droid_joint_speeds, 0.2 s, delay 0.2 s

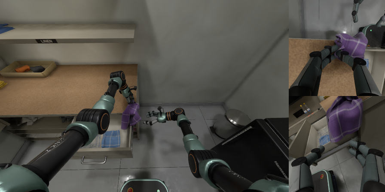R joints 22 -1 52 69 -77 9, 541 -18 759, 11 91 -39, 90 -26 -34, 63, tips 0 -41 146, 12 40 146, -12 40 147. L joints 53 -8 37 12 -90 7, 650 95 827, -3 -28 -96, -100 -1 3, 0, tips 0 6 146, 12 -4 148, -12 -4 146. Torso joints 705. Base. Head 0 48. Camera 134 0 1465, 67 0 -74, 0 -100 0

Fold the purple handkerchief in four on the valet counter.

[0.00, 0.00, 0.00, 0.00, 0.00, 0.00, 0.49, 0.000, 0.000, 0.000, 0.000, 0.000, 0.000, 0.000, 0.000, 0.000, 0.03, 0.05, -0.06, 0.03, 0.02, -0.04, 1.00, 0.000, 0.000, 0.000, 0.000, 0.000, 0.000, 0.000, 0.000, 0.000, 0.000, 0.000, 0.000, 0.00, 0.00, 0.00]
